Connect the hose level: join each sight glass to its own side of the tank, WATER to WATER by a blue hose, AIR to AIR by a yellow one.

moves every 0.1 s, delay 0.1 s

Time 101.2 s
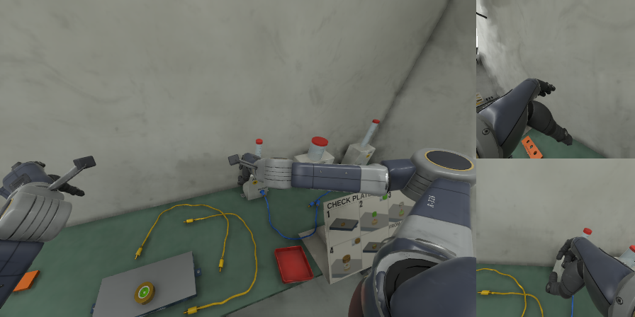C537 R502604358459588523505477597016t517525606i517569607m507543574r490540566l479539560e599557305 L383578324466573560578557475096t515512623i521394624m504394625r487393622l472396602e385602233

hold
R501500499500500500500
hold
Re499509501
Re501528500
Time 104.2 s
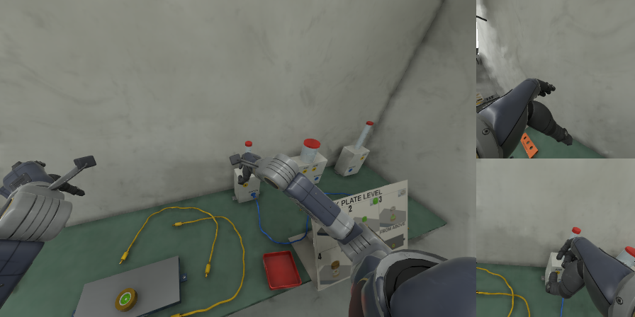C537 R502604358459588523504477597016t517525606i517569607m507543574r490540566l479539560e583611297 L384578324466573560578557475096t515512623i521394624m504394625r487393622l472396602e386601233

B503448502
B503444502
R502500500 B503440503
B503437503
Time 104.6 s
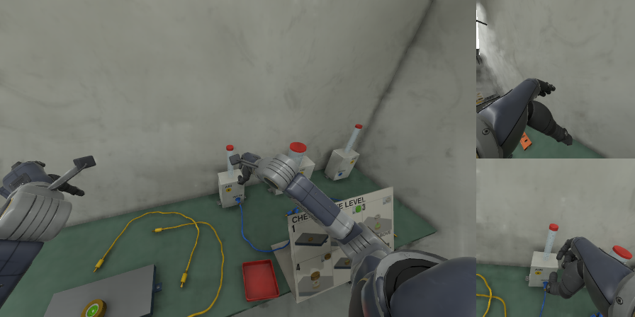C537 R502604358459588523504477597016t517525606i517569607m507543574r490540566l479539560e583610297 L383578324466573560578557475096t515512623i521394624m504394625r487393622l472396602e386602233

B503435503
B503433503
B503432503
B504431503
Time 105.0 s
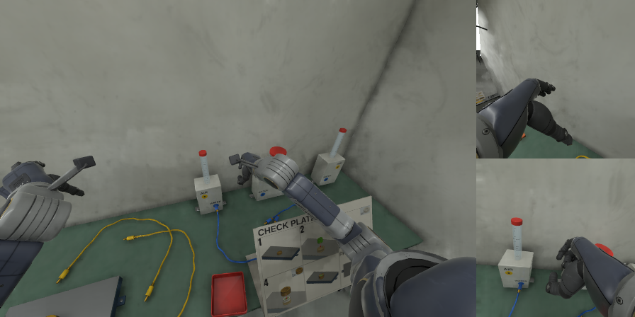C537 R502604358459588523504477597016t517525606i517569607m507543574r490540566l479539560e586610298 L383578324466573560578557475096t515512623i521394624m504394625r487393622l472396602e389602234

B504431503
B503432503
B503433503
B503435503
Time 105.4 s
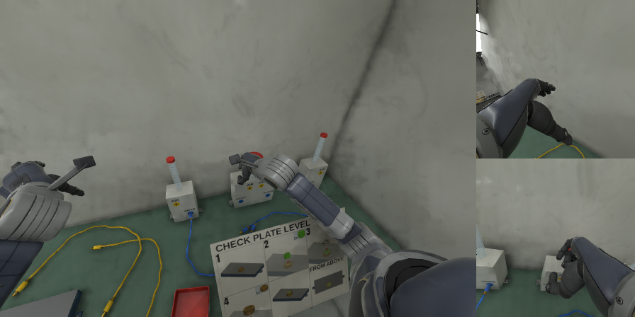C537 R502604358459588523504477597016t517525606i517569607m507543574r490540566l479539560e582610296 L383578324466573560578557475096t515512623i521394624m504394625r487393622l472396602e385601232

B503438503
B503441502
B503445502
B503449502
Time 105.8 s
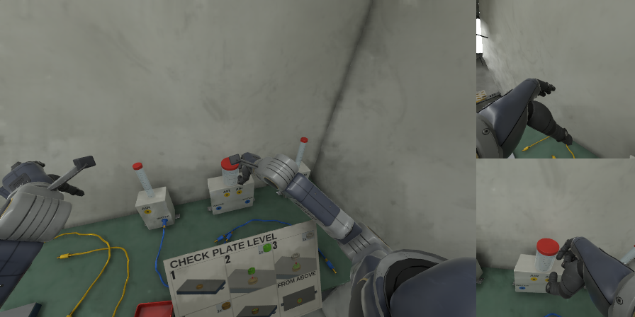C537 R502604358458588523504477597016t517525606i517569607m507543574r490540566l479539560e585610298 L383578324466573560578557475096t515512623i521394624m504394625r487393622l472396602e388602234

B502454502
B502459502
B502464502
B501470502
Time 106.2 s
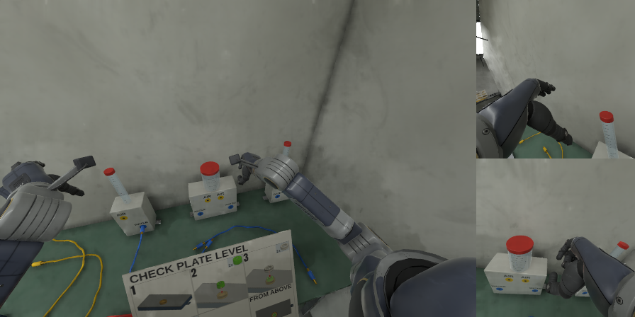C537 R502604358458588523504477597016t517525606i517569607m507543574r490540566l479539560e582610296 L383578324466573560578557475096t515512623i521394624m504394625r487393622l472396602e384601232

B501477501
B501483500
B501490500
B500496501
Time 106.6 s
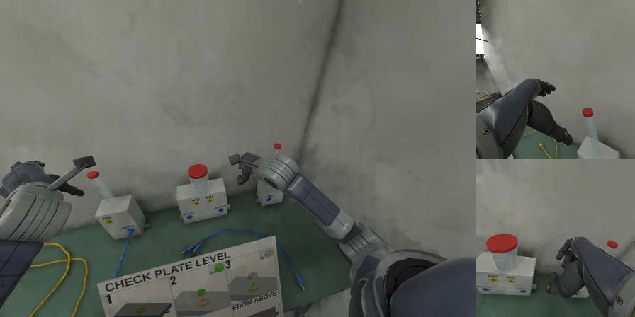C537 R502604358458588523504477597016t517525606i517569607m507543574r490540566l479539560e581610296 L383578324466573560578557475096t515512623i521394624m504394625r487393622l472396602e384601233

hold
hold
hold
hold
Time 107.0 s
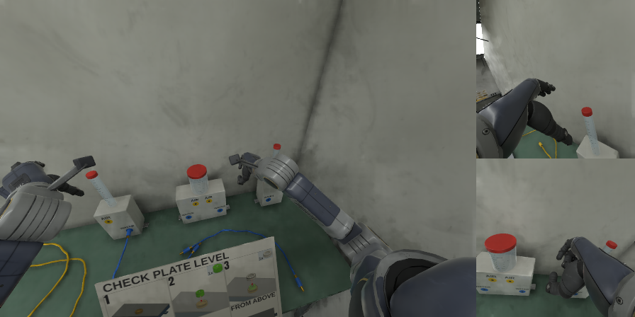C537 R502604358459588523504477597016t517525606i517569607m507543574r490540566l479539560e583610297 L383578324466573560578557475096t515512623i521394624m504394625r487393622l472396602e385602233

hold
R501501499 L501501499
R500506499e500507500 L500507499e500507501
R500514499e500515501 L500514498e500515501
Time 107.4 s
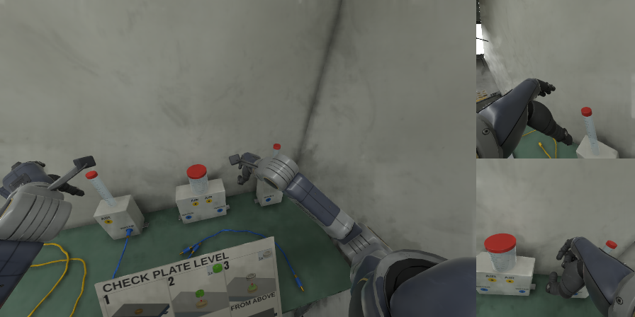C537 R502604358459588523504477597016t517525606i517569607m507543574r490540566l479539560e582611296 L383578324466573560578557475096t515512623i521394624m504394625r487393622l472396602e385602233

R500521499e500521500 L500520499e500521501
R501525499e499524498 L500524499e501524499
R501525499e499524497 L501525499e502524498
R501521499e500521499 L501521499e501521500
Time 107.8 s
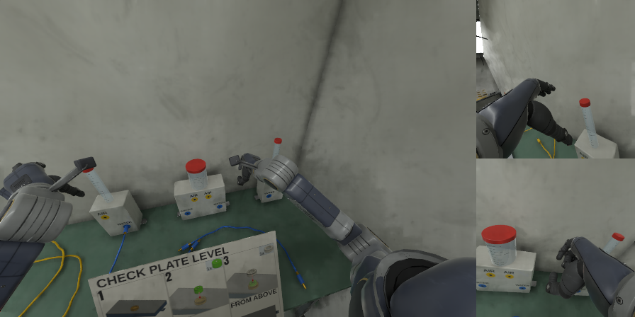C537 R502605358459588523504477597016t517525606i517569607m507543574r490540566l479539560e582611296 L383579324466573560578557475096t515512623i521394624m504394625r487393622l472396602e386602232

R501518499e500519501 L501518499e500519501
R500518499e500519501 L501519499e500519501
R500519499e500519501 L501519499e500520501
R501519499e500519501 L500519499e500520501
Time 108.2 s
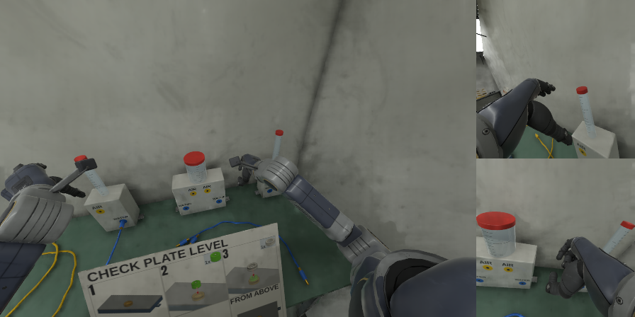C537 R502605358459588523504477597016t517525606i517569607m507543574r490540566l479539560e582612295 L383580324466573560578557475096t515512623i521394624m504394625r487393622l472396602e386603232

R501518499e500519501 L501518499e500519501
R501514499e499517503 L501515499e499516503
R500508499e500511505 L501508499e498510504
hold
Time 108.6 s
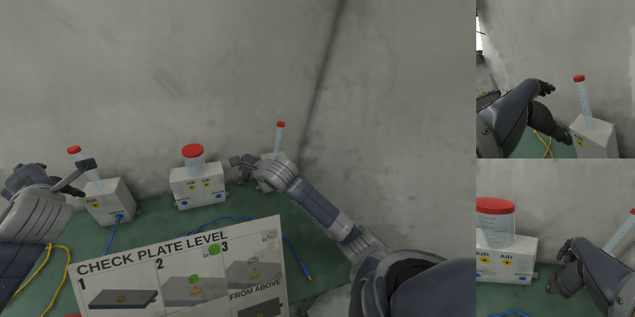C537 R502605358459588523504477597016t517525606i517569607m507543574r490540566l479539560e582611296 L383579324466573560578557475096t515512623i521394624m504394625r487393622l472396602e386602232

hold
hold
hold
L500500499
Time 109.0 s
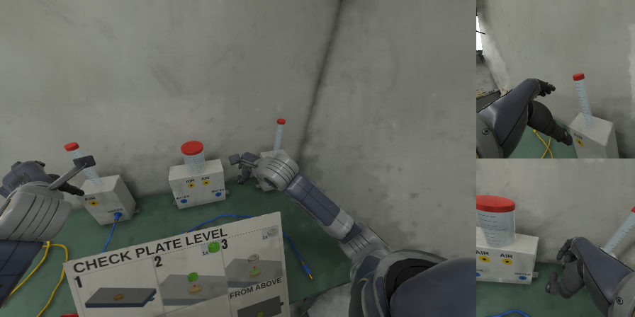C537 R502603358459588523504477597016t517525606i517569607m507543574r490540566l479539560e582610297 L383578324466573560578557475096t515512623i521394624m504394625r487393622l472396602e385601233

R499502500499499501500
R496506500496498502500
R492510498494495502500
R486514493493489503500
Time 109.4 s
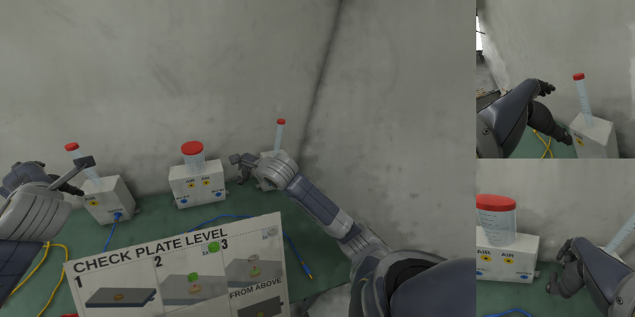C537 R501604358458588521503478598016t517525606i517569607m507543574r490540566l479539560e582611297 L383578324466573560578557475096t515512623i521394624m504394625r487393622l472396602e385602233

R482518486494485504500
R480519481496483503500
R477522477496482503500e499509490
R473526475496483503500e497509491
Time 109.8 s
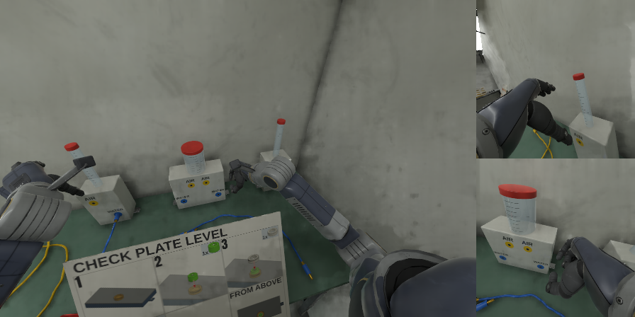C537 R494611353451587504486488598016t517525606i517569607m507543574r490540566l479539560e581614294 L383578324466573560578557475096t515512623i521394624m504394625r487393622l472396602e385602233

R469527476495484502500
R464526477494484502500
R460522477494485500500
R457517476496484498500e479493521
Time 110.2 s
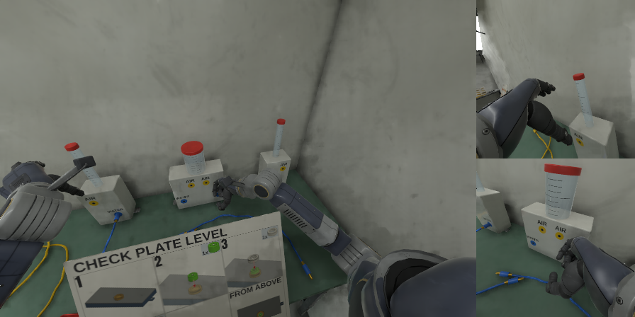C537 R479624341450585482458495591016t517525606i517569607m507543574r490540566l479539560e578617292 L383578324466573560578557475096t515512623i521394624m504394625r487393622l472396602e385602233

R458515474499484496500e478490523
R461517472502485495500e476493518
R469517475504487496500e479497512
R480515482503492497500
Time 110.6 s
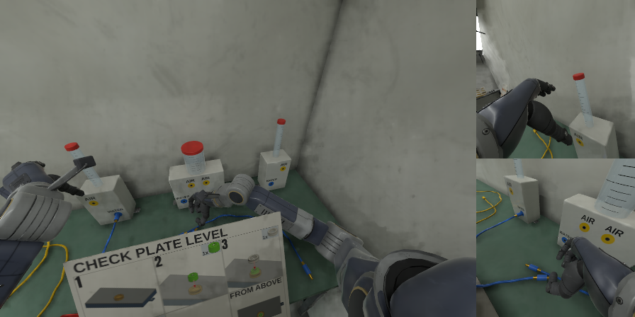C537 R463631331460586469440500580016t517525606i517569607m507543574r490540566l479539560e568614301 L383578324466573560578557475096t515512623i521394624m504394625r487393622l472396602e385602233

R490510490502496498500
hold
hold
hold
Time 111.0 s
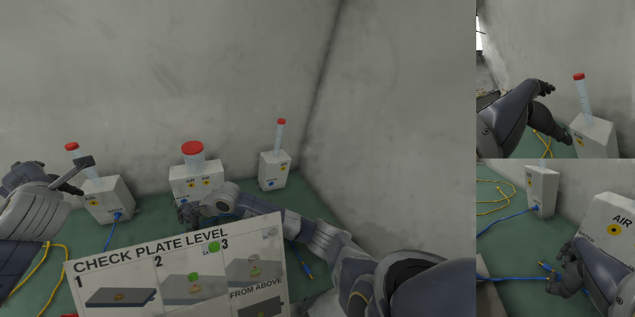C537 R455637324467589469431500572016t517525606i517569607m507543574r490540566l479539560e563614303 L383578324466573560578557475096t515512623i521394624m504394625r487393622l472396602e385601233

R497504498500504500500t500501500i500499500
R494510496501509500500t500505499i500496499m500500499r500500498l500500499
R491515495501511499500t500502500i500498500m500501500r500501500l500499500
R490517495501512499500t500507498i501494498m500500498r500501498l500500498
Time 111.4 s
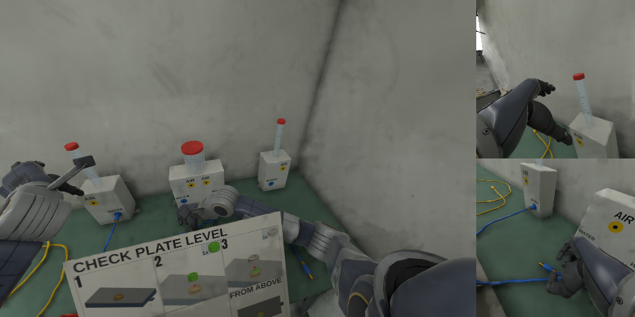C537 R453639324465589471436500577014t517526606i517568607m507543574r490540565l479539559e562616301 L383578324466573560578557475096t515512623i521394624m504394625r487393622l472396602e385601233

R493518496501509500500t500499500i500499500m500500501r500500501l500500501
R497516497500505500500t501504499i501495499m500500499r500500499l500501499
R500511499t500498502i499502502m500500502r500500502l500500501
R501507499r500500501
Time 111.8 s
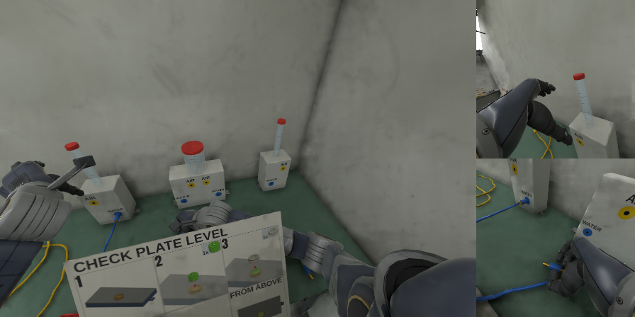C537 R450646323463590476446500584009t517529605i518564606m507543573r490540565l479539559e558621296 L383578324466573560578557475096t515512623i521394624m504394625r487393622l472396602e385601233

R501505499t499497501
R501504499t499497501i500501500e501498501
Rt499503501i501495500
hold
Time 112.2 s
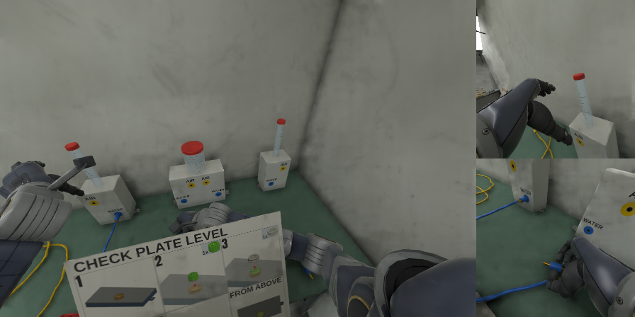C537 R449648323463590477447500585010t518529605i517566608m507543575r490541565l478539559e558621297 L383578324466573560578557475096t515512623i521394624m504394625r487393622l472396602e385602233

Ri500495500
Rt499503500i500495500
Ri501495500
Rt499500500i500499499
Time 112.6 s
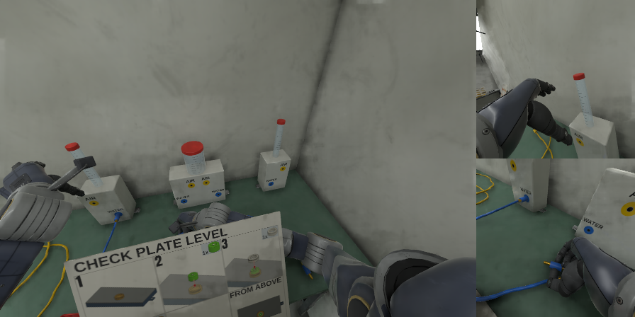C537 R449648323463590477447500585004t519532606i518560608m507543574r490541565l478539559e558621297 L383578324466573560578557475096t515512623i521394624m504394625r487393622l472396602e385602233

Rt500508496i502491495m500500498r500500499l501500499
Rt501517492i503484490m500500497r500500497l501500497
Rt502522487i505479486m500500497
Rt501522487m500500497r500500497l501500497
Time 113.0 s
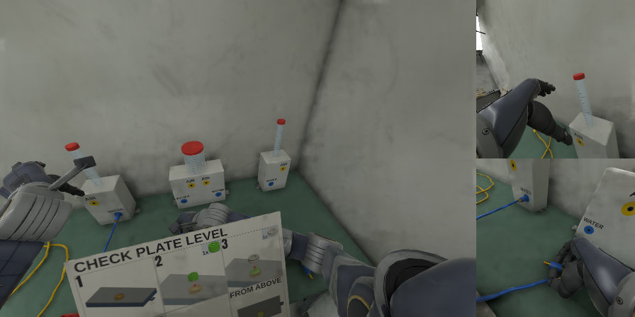C537 R449649323463590477447500585002t519533606i519557607m507543573r490541564l479539558e558621297 L383578324466573560578557475096t515512623i521394624m504394625r487393622l472396602e385602233

Rm500500497r500500497
Ri505479486m500500497l500500498
Rt502522486i505479485m500500497r500500497l500500498
hold
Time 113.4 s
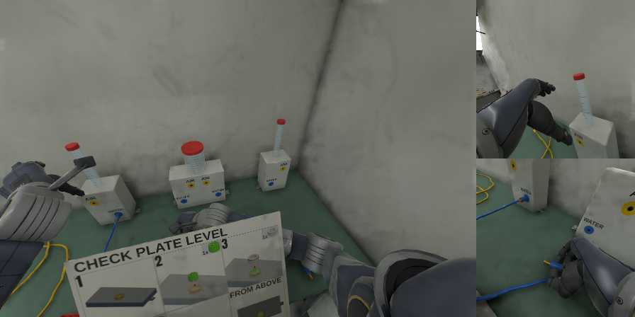C537 R449649323463590477447500585001t519534606i518557608m507543569r490541560l479539555e558621297 L383578324466573560578557475096t515512623i521394624m504394625r487393622l472396602e385602233

Ri505478485m500500497r500501497l500501498
hold
Rt501522486m500500497r499501498
Rm500501498r499501499l500501499
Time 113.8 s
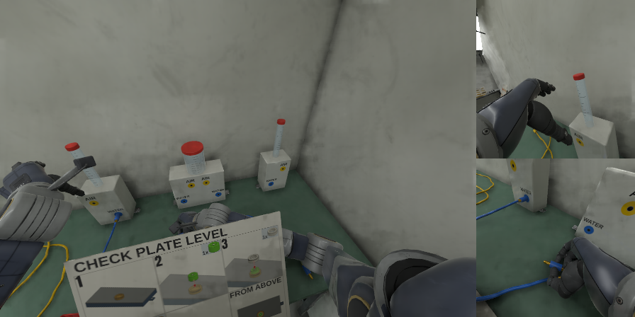C537 R449649323463590477447500585001t519534606i518557608m507543565r491541557l479540552e558621297 L383578324466573560578557475096t515512623i521394624m504394625r487393622l472396602e385602233

hold
hold
R501497499
R503491500500501499500
R509483504500501499500t501521487i505479486m500501499r500501499l500501499
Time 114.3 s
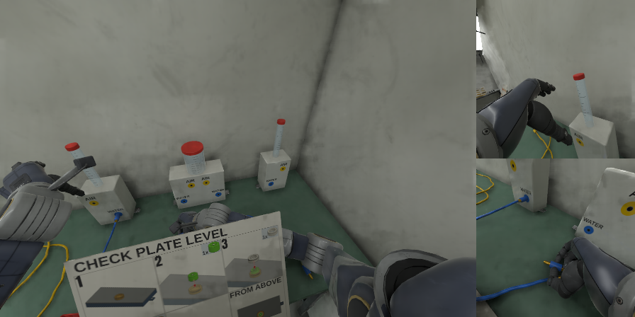C537 R450648322463590477447500585001t519534606i518557608m507544563r490542556l478541552e558621297 L383578324466573560578557475096t515512623i521394624m504394625r487393622l472396602e385602233

R518477508500501497500t501517490i504483489m500501498
R531480513500502495500t500513493i503486492r500501498l500501499e515489509
R540486518499503493500i503487492r500501499e521489507
R544489521499503492500t500515492i503485491e522489505
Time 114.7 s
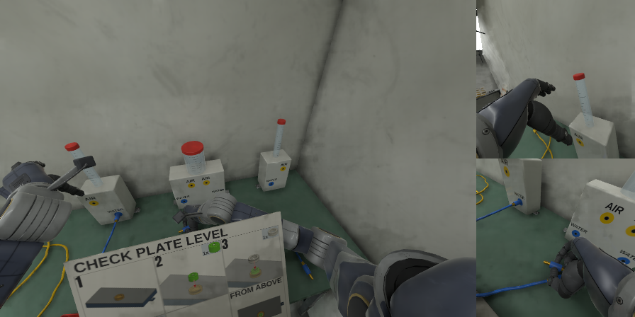C537 R458640326467592478449503586002t519534607i518557609m507545562r490543555l478542551e562618299 L383578324466573560578557475096t515512623i521394624m504394625r487393622l472396602e385602233

R546489521499503492500t501517490i504483489m500500501r500500501e522488503
R546489520498504492500t501520488i504481487e521488502
R544490520498505492500t502522486i505479485e519489502
R543492518498506493500t502524485i505478484e518490501
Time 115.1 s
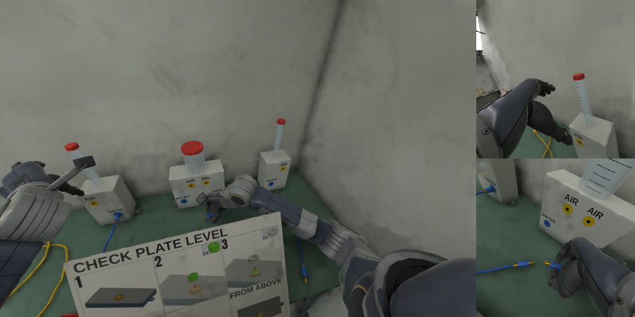C537 R475636335475594478454509588002t518534607i518557609m507545562r490543555l478542550e572613300 L383578324466573560578557475096t515512623i521394624m504394625r487393622l472396602e385602233

R543493517498507493500t502522486i505479485e518491499
R542493516498509494500t502518490i504482489m500500499r500501499e516492498
R541494514497510494500t501513493i503486492e515493497
R540496512497512495500t501512494i503488493e514493496
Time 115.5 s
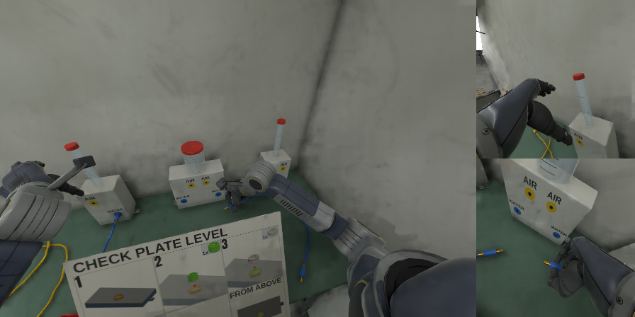C537 R497632344483596477467517593002t519534607i518557609m507545562r490543556l478542550e580609299 L383578324466573560578557475096t515512623i521394624m504394625r487393622l472396602e385601233

R538497511497514496500m500500501
R537498509497515496500r500499500
R537499509497516496500
R535499508497517497500
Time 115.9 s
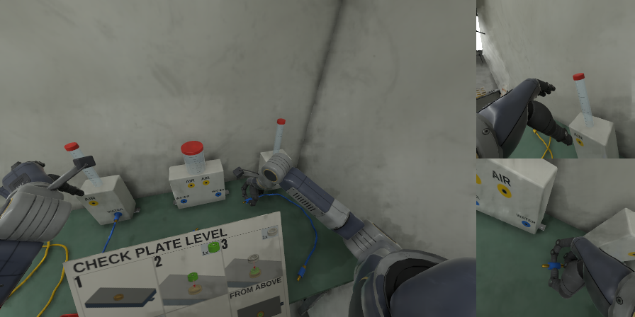C537 R512631349484596475485522596002t517533608i527556609m507545562r490544555l478542550e586608296 L383578324466573560578557475096t515512623i521394624m504394625r487393622l472396602e385602233

R533500507498517498500t504513492i494489493e509498494
R529501506498517499500e508498494
R526501505498517499500
R522502505499517499500t503512493i502489493
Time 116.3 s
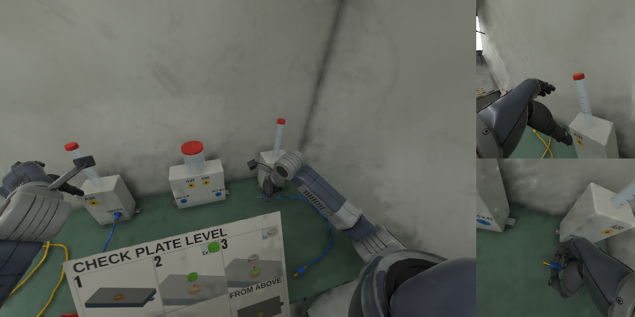C537 R529631353480595476514527595002t518534607i518557609m507545563r490543555l478542550e590607293 L383578324466573560578557475096t515512623i521394624m504394625r487393622l472396602e385602233

R519502505500518500500
R516502504501518501500
R513503503501517502500
R509503503502517502500
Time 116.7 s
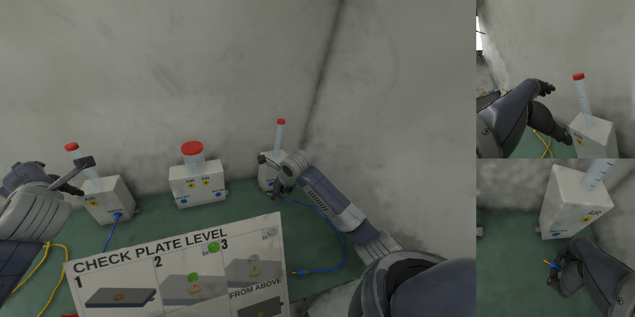C537 R536632355475595481537528589002t520534607i518557609m507545563r490543555l478542550e591609290 L383578324466573560578557475096t515512623i521394624m504394625r487393622l472396602e385602233

R506504502502517502500e497505498
R503504502502517502500e496505498
R503504502503517503500e494507497
R502504501504517503500e493508496
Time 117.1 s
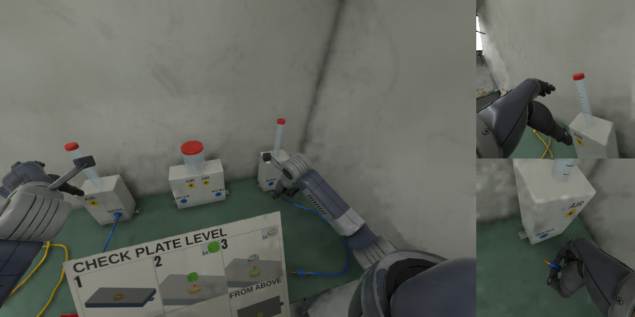C537 R540634357468594491558527577002t520534607i518557609m507545563r490543555l478542550e589612289 L383578324466573560578557475096t515512623i521394624m504394625r487393622l472396602e385601233

R502504501503518503500e493508497
R501505501503517503500e492507499
R502505502503517503500
R502504502503517503500
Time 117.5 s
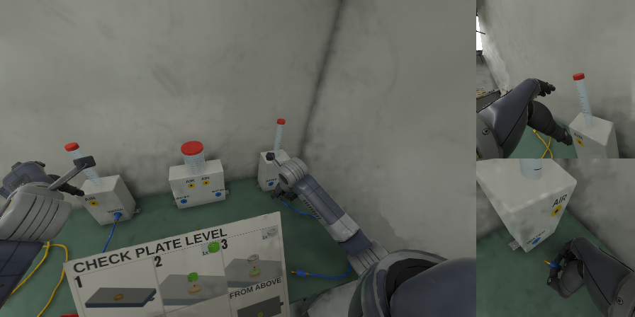C537 R540636359462592507577527558002t520534607i518557609m507545563r490543555l478542550e586616287 L383578324466573560578557475096t515512623i521394624m504394625r487393622l472396602e385602233

R501504502503518503500
R501505501503517503500
R502505501503516502500
R501503501503513502500
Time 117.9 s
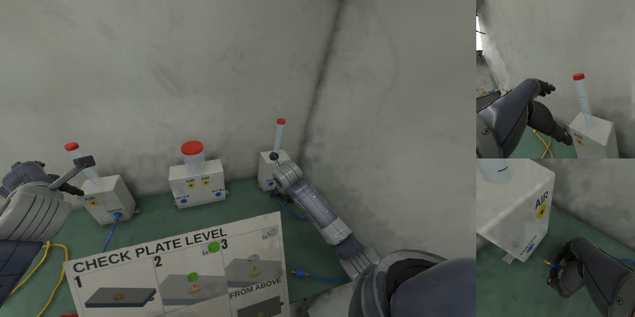C537 R541639361461590521588529537002t520534607i518557609m507545563r490543555l478542550e582619286 L383578324466573560578557475096t515512623i521394624m504394625r487393622l472396602e385601233

R500501500502508502500
hold
R501500499500501500500
hold
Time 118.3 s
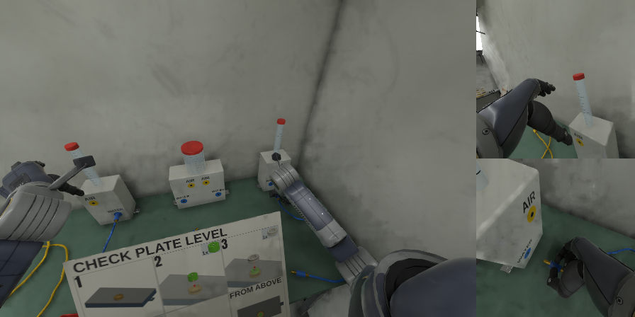C537 R541640361462588529592531526002t520534607i518557609m507545563r490543555l478542550e580621285 L383578324466573560578557475096t515512623i521394624m504394625r487393622l472396602e385601233

hold
hold
hold
R499499502501499500500e503496503
R499499507501497500500
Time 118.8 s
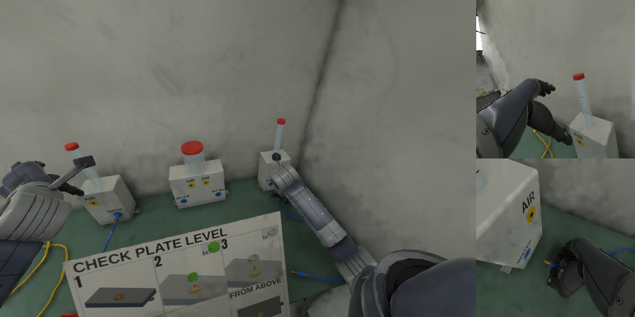C537 R541640362462588529592531525002t520534607i518557609m507545563r490543555l478542550e580621285 L383578324466573560578557475096t515512623i521394624m504394625r487393622l472396602e385602233

R499499512502494501500
R498498516504492501500
R498498515504493501500
R498498512502496501500
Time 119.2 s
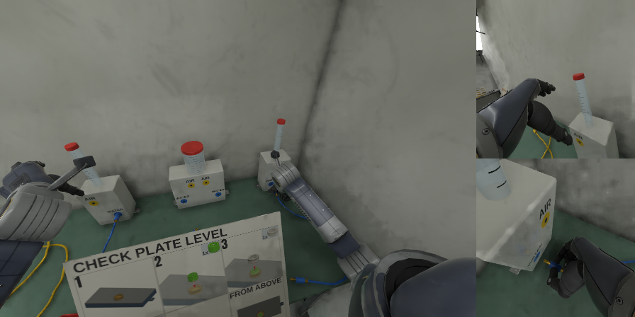C537 R540639368459587529589530535002t520534607i518557609m507545563r490543555l478542550e581619287 L383578324466573560578557475096t515512623i521394624m504394625r487393622l472396602e385602233

R497498509501498500500
R498499506
R499499504
Rt501513494i502487493
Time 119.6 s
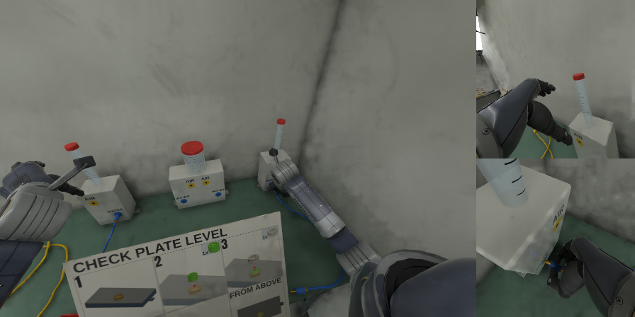C537 R539639371458586528587530538002t519534606i518557609m507545563r490543555l478542550e581618289 L383578324466573560578557475096t515512623i521394624m504394625r487393622l472396602e385602233

R499499502t502515492i503485491
Rt503517490i501482488
Rt505520488i499480485
Rt506522487i503479485
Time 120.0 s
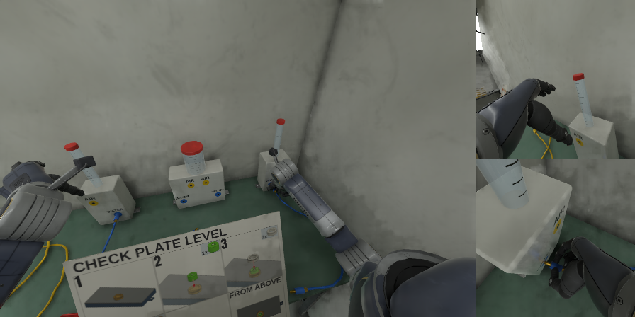C537 R539639372458586529587530538002t517534606i519557609m507545563r490543555l478542550e580618290 L383578324466573560578557475096t515512623i521394624m504394625r487393622l472396602e385602233

Rt506524485i505478484
R500500501
hold
R500499499
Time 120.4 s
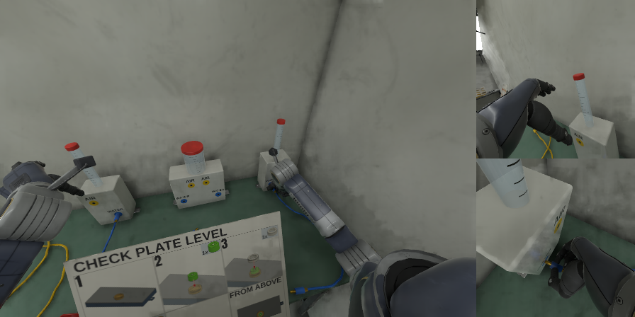C537 R539639372458586529587530538002t517534606i518557609m507545563r490543555l478542550e580618290 L383578324466573560578557475096t515512623i521394624m504394625r487393622l472396602e385602233

R501499496
R502500493
R503500491t504521487i505481486
R502499492t503517491i504484490m500500499r499501499
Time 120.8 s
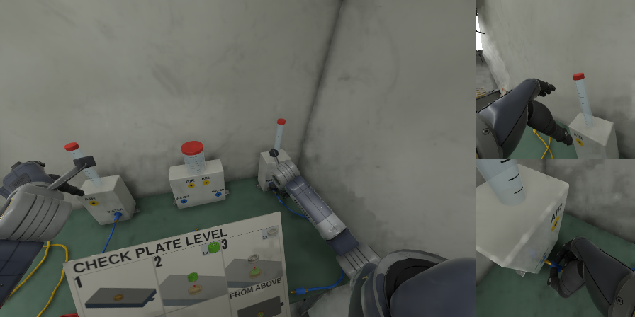C537 R539639370458586529587530538002t519534607i518557609m507545563r490543555l478542550e581619288 L383578324466573560578557475096t515512623i521394624m504394625r487393622l472396602e385602233

R501499495t502512494i502488493
Ri502489493
Rr500500501
hold
hold
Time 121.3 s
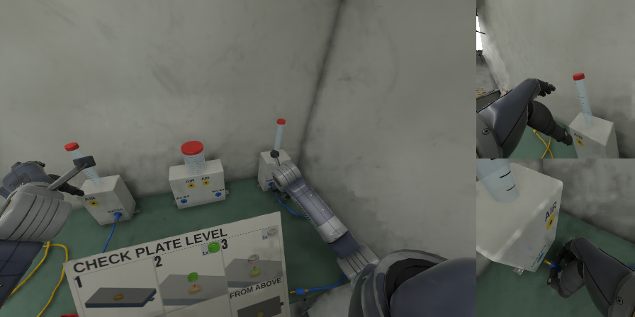C537 R540639369458586529587530538002t519534607i518557609m507545562r490544555l478542550e581619287 L383578324466573560578557475096t515512623i521394624m504394625r487393622l472396602e385602233

R500498501
R500498503
R499499504e502495505
R499499505
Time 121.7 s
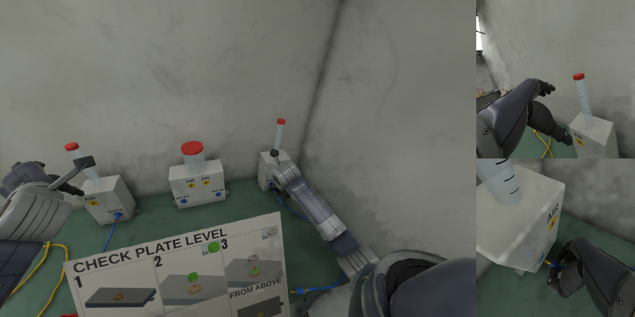C537 R540639370458586529587530538002t519534607i518557609m507545562r490544556l478542550e581619287 L383578324466573560578557475096t515512623i521394624m504394625r487393622l472396602e385602233

R500499505
R499499504
R499499502
R499499502t503514492i503486491m500500501
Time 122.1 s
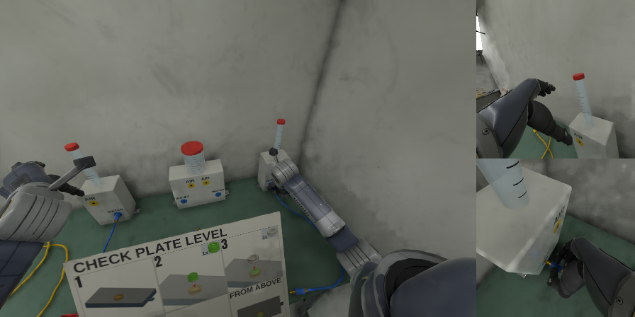C537 R539639372458586528588530538002t519534607i518557609m507545562r490544556l478542550e581617290 L383578324466573560578557475096t515512623i521394624m504394625r487393622l472396602e385602233

Rt503517491i503484490
Rt503519489i504482488
Rt504521487i504480486
Rt504523485i504479484
